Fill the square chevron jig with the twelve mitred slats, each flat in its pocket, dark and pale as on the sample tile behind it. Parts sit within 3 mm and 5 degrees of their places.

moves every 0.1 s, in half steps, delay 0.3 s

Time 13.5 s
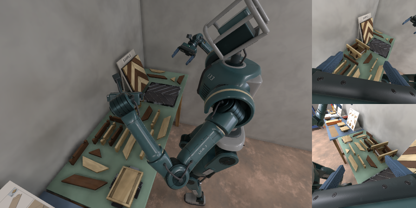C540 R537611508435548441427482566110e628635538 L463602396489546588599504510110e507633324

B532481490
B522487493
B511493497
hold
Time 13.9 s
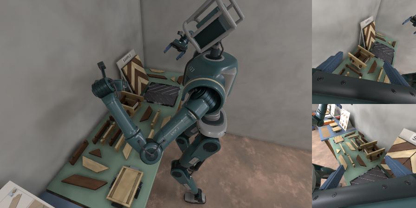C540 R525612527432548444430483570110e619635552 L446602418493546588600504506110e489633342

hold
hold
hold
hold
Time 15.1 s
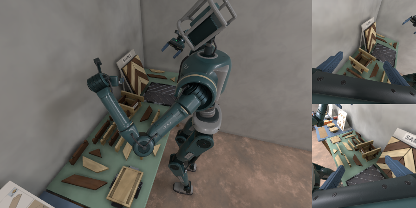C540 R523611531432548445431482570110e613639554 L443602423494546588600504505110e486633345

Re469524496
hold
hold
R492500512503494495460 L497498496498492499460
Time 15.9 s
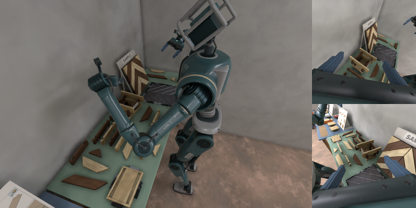C540 R521612533436552444428484567097e605641557 L442601422489548587599504511097e487632344

R427568481510488487500 L471556435486466496500
R448552471508492493500 L477550445491474496500
R465532475504496497500e493448519 L485536462493484497500
R475520477501498498500e497442516 L489528473495488497500
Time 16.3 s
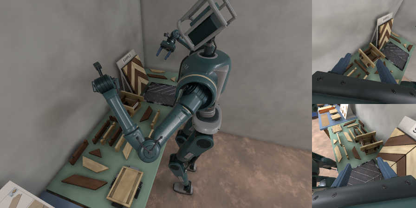C540 R507624535449563442419488558061e601626565 L437609412470557577594503534061e495631334

R477520478501498498500e493438514 L491528473496490498500
R482520482501498498500e486486507 L491528473496490498500
R479522479504498497500e454574494 L488530470496488498500
R461532457504496495500e422602487 L482548454494484495500e529514485
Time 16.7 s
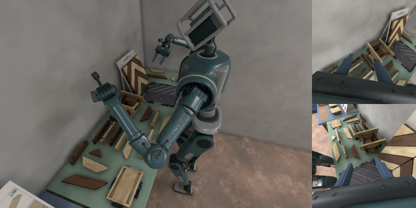C540 R500630531452566442418489556060e599614569 L435617404463560571590503544057e500631330

R444546431504494495500e406572489 L474570434492478494500e542518482
R442550417507492494500e407550487 L467584420492474494500e548520483
R446550413507494494500 L469586417492472494500e544522487
R453548412504494495500 L470586419493474492500
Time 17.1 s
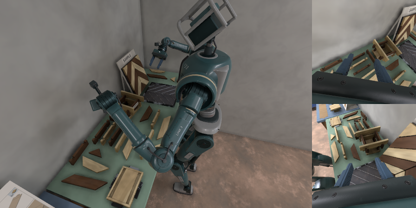C540 R493637522456569442416491553060e585628568 L431627395457564564584502554057e507634327

R460548408504496495500 L471588422491474491500
R465544406504496495500 L471586422493474492500
R471544402504494495500 L471588422493474492500
R478544401504494495500 L471588422493474492500
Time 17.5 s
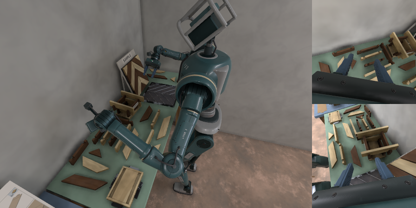C540 R482648504461573443413492549060e567639562 L424645377450570551572502569057e515638325

R486544398506496496500 L471586422494474490500
R497542399506496496500 L472586425494472490500
R504542398504494495500 L472590425494470488500e496518514
R514544400504494495500 L471588426494468488500e487518518
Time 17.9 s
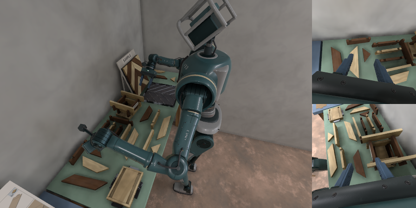C540 R477658483466576445411493545060e552646552 L418663361446575538558501581057e519641325

R522548402504494495500 L472584429494466488500e479514521
R534550405504494495500e482536440 L475574441495466487500e476512522
R544550412507494494500 L480558457497470488500
R559550422507492494500 L486540473497478492500
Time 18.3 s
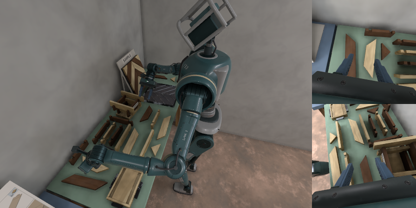C540 R480667461472579446409495541060e543652540 L412682345446581522538500592057e516645329

R571550434507492494500 L487526485497488496500
R584554449508492493500 L494514495
R589552462510490494500
R590550478510488494500 L500500500
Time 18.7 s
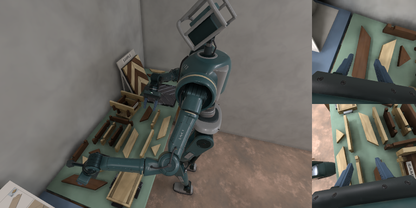C540 R492679444478583449407497536060e542659530 L409692338449585512523500597057e512646332

R583544493510490494500
R564532501507494494500
R540520504
R521512503501498498500
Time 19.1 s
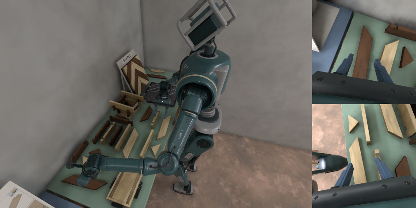C540 R510689439485588454404499529060e548664528 L409693338449585512522500597057e512646332

hold
R500500500
hold
R497500501499500497496
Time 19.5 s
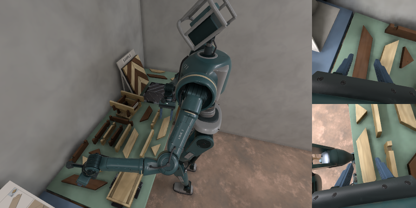C540 R516692439487588455404500527060e551665529 L408693338449585512522500597057e512646332

R493502501497502488500
R488506501493506477500
R489516495495504482500
R492526485497502492500
R494538480e508514479
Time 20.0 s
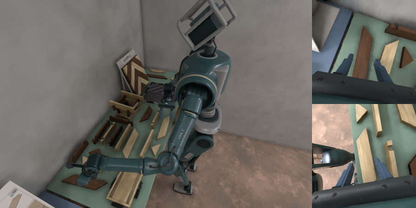C540 R515693439492588454404506528056e550664529 L409693338449585512522500597057e512646332

R494546480
R496544485
R497536492
R500524496
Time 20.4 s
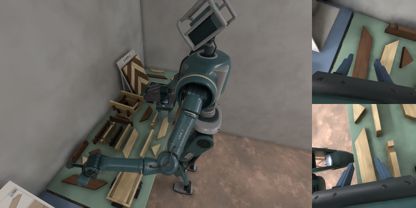C540 R513699436497588452405513530056e551667525 L409693338449585512522500597057e512646332

R499514497
R498506499
hold
hold
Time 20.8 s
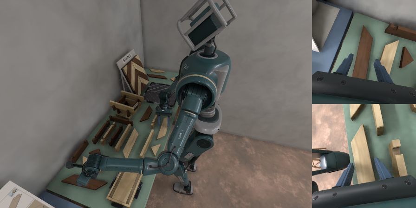C540 R512706435497588452405513529056e552668524 L409693338449585512522500597057e512646332

R500496500505500513500
R500494500509500524500
R502494501506500520500
hold
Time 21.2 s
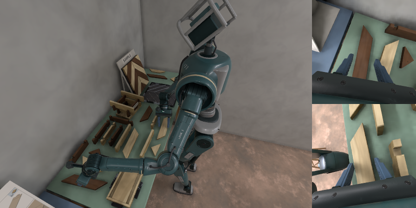C540 R512707435496588452405512530056e553668524 L409693338449585512522500597057e512646332

R500500500
hold
R500500500498500499483
R500500500
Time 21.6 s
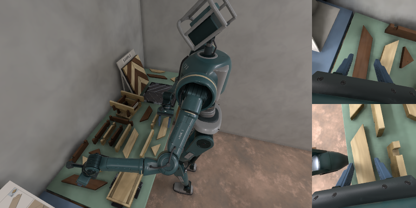C540 R512706435486588455404499529056e554668525 L408693338449585512522500597057e512646332

hold
hold
hold
hold
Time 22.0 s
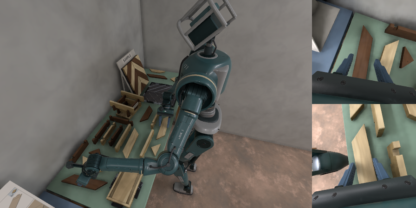C540 R512706435486588455404500529047e554668525 L409693338449585512522500597057e512646332

R500494500
R500480500
R500454500
R500422500
R499424502502500501500
R500460500
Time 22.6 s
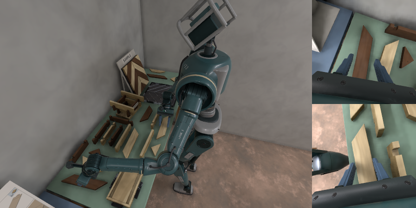C540 R513703435486588455404500530047e553668525 L409693338449585512522500597057e512646332

hold
hold
hold
hold
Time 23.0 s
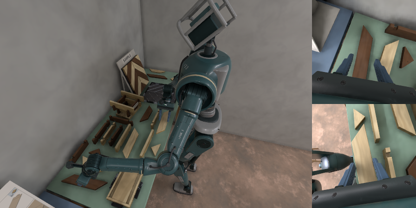C540 R512691435486588456405500530047e548666524 L408693338449585512522500597057e512646332

R487482498
R470464497
R447450510
R431446529501504498500
R425450551499510497500e472474518
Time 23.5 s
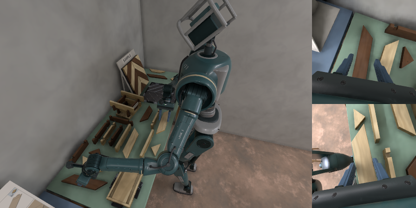C540 R511689434486588455405500530047e545665523 L409693338449585512522500597057e512646332

R427458565498516499500
R438468579498518499500
R448476591498518499500
R462482599499516497500
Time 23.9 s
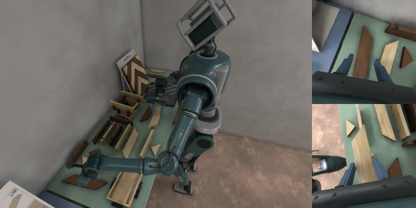C540 R496678442485588456406501534047e539659526 L408693338449585512522500597057e512646332

R469486603501514498500
R479490605500512500500
R487494607498512499500
R496496607498512499500e557482553
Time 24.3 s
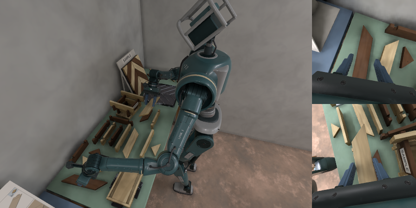C540 R486673462480588457411503546047e543654538 L408693338449585512522500597057e512646332

R503498606499514497500
R514502606501514498500
R519504604500512500500
R527508601498512499500
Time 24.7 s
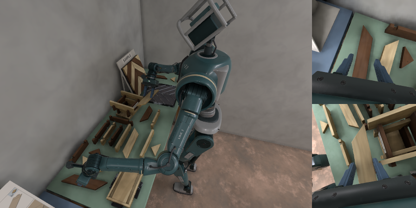C540 R484671481477588458415503553047e551651547 L409693338449585512523500597057e512646332

R533510602499514497500
R540514597499514497500
R547518593498516499500
R556526588498518499500
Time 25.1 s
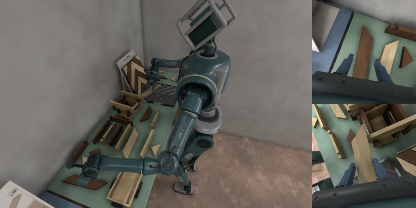C540 R489672507474588460421505562047e572643560 L408693338449585512523500597057e512646332

R560532584499520497500
R558540578499522497500
R549548579497524496500
R529552584497526496500
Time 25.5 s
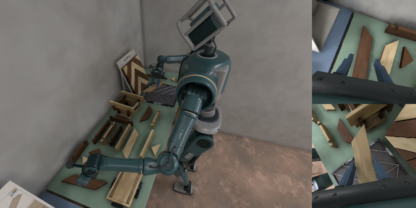C540 R500676526469587462430506571047e591629567 L409693338449585512523500597057e512646332

R506552589496526498500
R498552579498524499500
R497548563498522499500
R498536537499516497500
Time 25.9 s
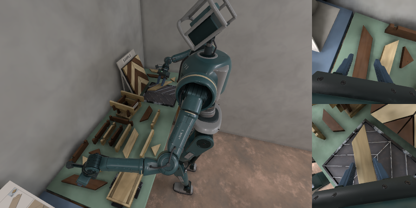C540 R508686544465587466443509582047e599617568 L409693338449585512522500597057e512646332

R499524517
R499512506
hold
hold
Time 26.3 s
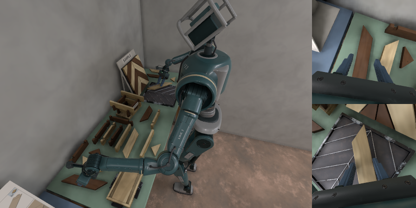C540 R508695555461587470455511589047e599622567 L409693338449585512522500597057e512646332

R500500500499500502500
R500500500
R501502503 L497504501
R502504510502504501500 L492510503
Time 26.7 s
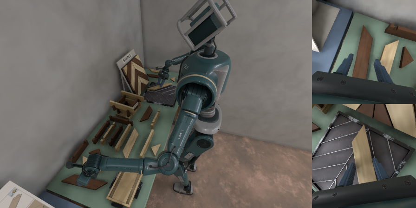C540 R508696556461587470455510589047e599623567 L408693338449585512522500597057e512646332

R502512510 L487516505501498498500
R500520504502502501500 L485520504
R500520500 L486524502
R499512502 L488528503
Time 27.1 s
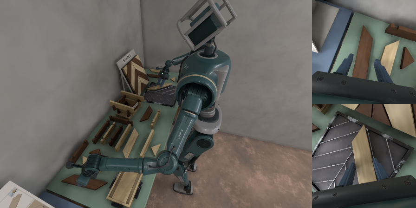C540 R508698557460587471456510589047e600622567 L407695338449585512522500598057e510647334

R499506502 L488528501
R500502504 L492528503
R501504503504500500500 L495526502
R501506503514500502500 L496522500
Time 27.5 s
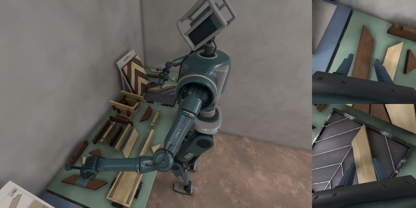C540 R508701557459587471456509590047e599625566 L404700339449586512522499598057e507648337

R500508500518500504500 L497516501
R500508500512500503500 L497508501
R500506500505500503500 L499504502
hold
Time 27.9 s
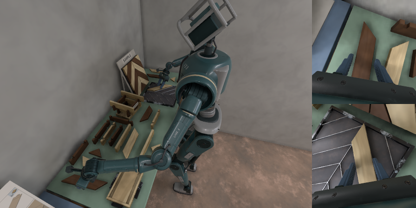C540 R508701557458588478456502590047e600624567 L403705339449585512522499598057e505649340

R500506500
hold
hold
R500496500
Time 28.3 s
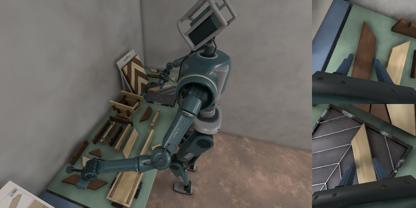C540 R508701557457588480456499590047e600623567 L403705339449585512522500598057e505649340

R500484500
R500464500
R502454501
R500466500
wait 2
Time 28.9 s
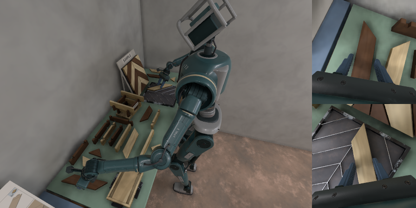C540 R508697557457588480456499590047e600617568 L403705339449585512522500598057e505649340

hold
L500500500500500500482
hold
hold
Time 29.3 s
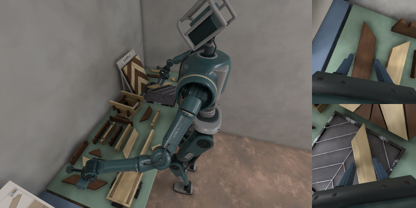C540 R508694557457588480456499590047e600615569 L403705339449585512522500598057e505649340

hold
L500492500
L500480500
L500454500
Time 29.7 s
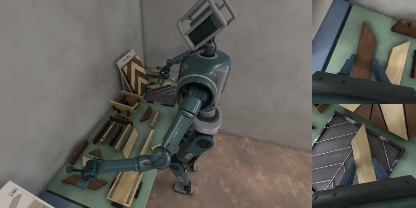C540 R508694557457588480456499590047e600615569 L403705339449585512522500598047e505649340

L500422500e505482480
L501424498
L500460500
hold
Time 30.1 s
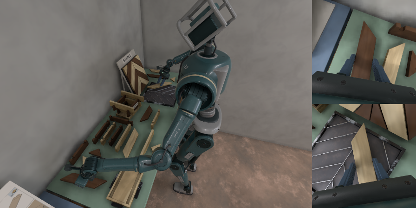C540 R508694557457588480456499590047e600615569 L403696339449585511522500598047e506647337

hold
L500500500
R503486499
R505464494
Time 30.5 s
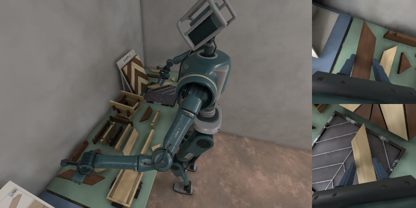C540 R508694557457588480456499590047e600616569 L403691339449585512522500598047e506646336

R503438484
R501414470
R489410464
R466418468
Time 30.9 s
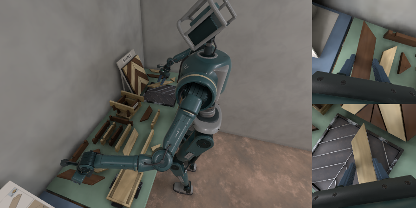C540 R508687556457588480456499590047e600606570 L403691339449585512522500598047e506646336

R450430474500498500500e503622495
R445448463500492500500e478676485
R439460442499484502500
R436470421500480500500
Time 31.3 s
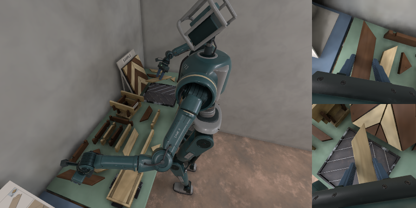C540 R503669549457588480456499590047e599607570 L403691339449585512522500598047e506646336

R438480406500478500500
R444488398501480503500
R450494395499482502500
R456500393499484502500
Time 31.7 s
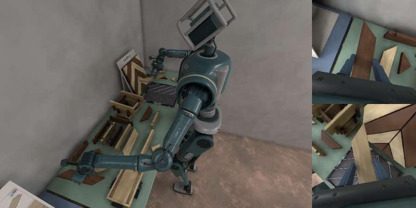C540 R490663533460588475445499584047e582633566 L403691339449585511522500598047e506646336

R461504391500484500500
R469506388500484500500
R476508387499486502500e426536447
R485510387499488502500e434534442
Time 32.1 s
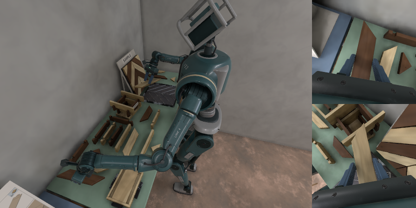C540 R480663511463588470435499576047e562643558 L403691339449585511522500598047e506646336

R493512384497488501500
R501514385498486499500
R509518387500486500500
R517520389499486502500
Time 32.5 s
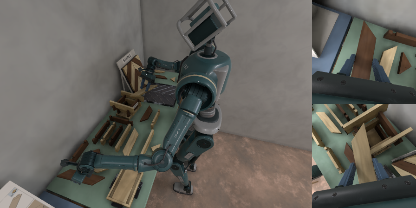C540 R476666486466588466428499569047e548650547 L403691339449585511522500598047e506646336

R528526389499486502500
R539530395498484499500
R548534399498482499500e492530443
R556542409498480499500e505532452
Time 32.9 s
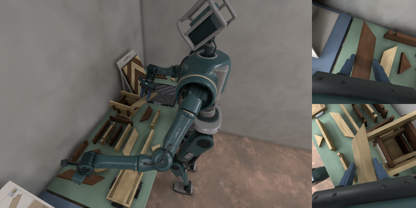C540 R479671462470588463421499562047e539654534 L403691339449585511522500598047e506646336

R567550419500478500500e516532461
R577558437499474502500
R582564453497472501500
R577566472498474499500
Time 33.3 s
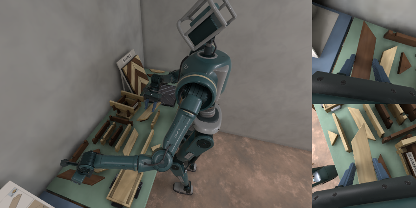C540 R491680443476588459413499549047e539661524 L403691339449585512522500598047e506646336

R569564486500480500500
R550550497500490500500
R530532503
R514516504
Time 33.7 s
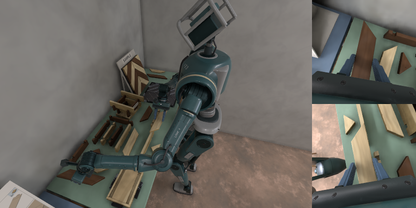C540 R507694435484588455406499533047e548666525 L403691339449585512522500598047e506646336

hold
hold
R500502500
R500514500
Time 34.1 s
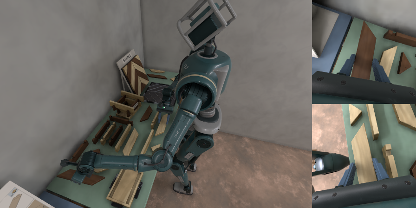C540 R511699436484588454405499532047e552667526 L403691339449585512522500598047e506646336

R501524498
R500524500
R500516500
R500510500
R500506500500500500510
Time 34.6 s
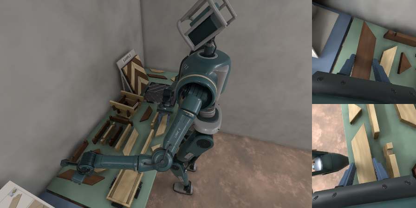C540 R511702436484588455405500532047e553667526 L403691339449585512522500598047e506646336

R500502500500500500509
R500500500
hold
R500498500
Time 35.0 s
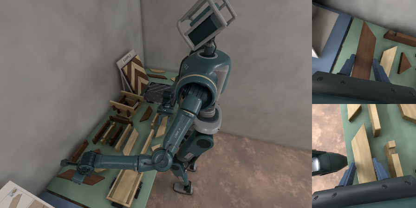C540 R511704436484588455405499531051e554667526 L403691339449585512522500598047e506646336

R500484500
R501470503
R503464512
R508464526501500498500
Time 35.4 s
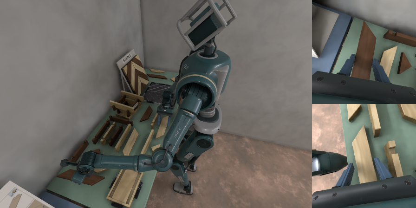C540 R511704436484588455405499531056e553667526 L403691339449585512522500598047e506646336

R510464531
R509468528503500499500
R506480516
hold
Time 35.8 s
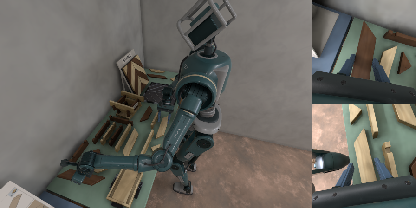C540 R512696439485588455405500532056e553665530 L403691339449585512522500598047e506646336

R502500501
hold
R501502498
R496512489500498500500
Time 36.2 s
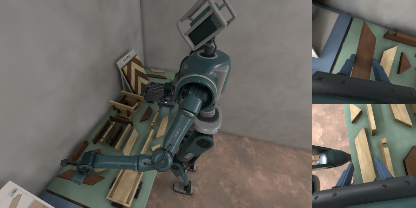C540 R513692442485588456405500532056e552664531 L403691339449585512522500598047e506646336

R490526480
R490538475
R490546475
R493542481
R496534489
